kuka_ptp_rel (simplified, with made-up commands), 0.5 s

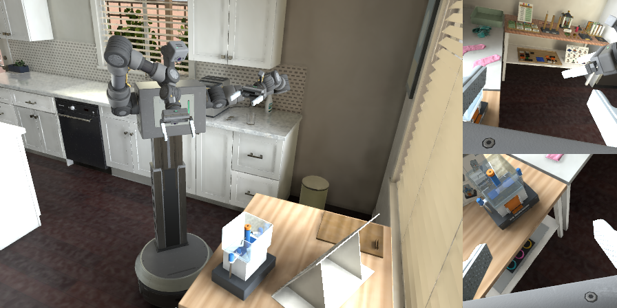R joints 142 5 -109 127 -71 -6 30, 500 -67 493, 71 0 -70, 0 -100 0, 110. L joints 141 78 -114 130 -21 16 -68, 461 238 617, 51 -84 -21, -85 -52 -1, 110. Torso joints 888. Base. Camera 1768 -381 1016, -83 36 -42, 38 92 4

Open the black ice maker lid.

R: PTP_REL {A1 0.77, A2 -0.37, A3 0.54, A4 0.84, A5 -0.25, A6 0.45, A7 1.22}
L: PTP_REL {A1 0.89, A2 1.05, A3 0.46, A4 0.97, A5 -0.87, A6 0.20, A7 0.43}
SET_base({forward -38.0, left -1.4, turn_left 4.37})
